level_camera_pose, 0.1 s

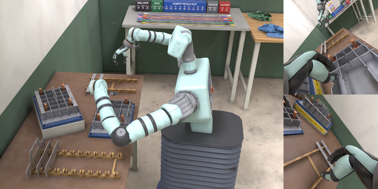R -131 934 1911, 0 100 0, -98 0 -21, 31, tips 13 17 104, 18 61 105, 3 61 105. L -195 976 1510, 8 99 11, 16 10 -98, 13, tips 12 -26 105, 18 -53 105, 4 -52 105. Base. Camera 1105, 0 52 85, 100 0 0
R467734728500600500402500479031t500500500i500500500m500500500 L451744627508599511516510402013t500500500i500500500m500500500 B500500500

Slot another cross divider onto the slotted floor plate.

L445744618506599511531509405014
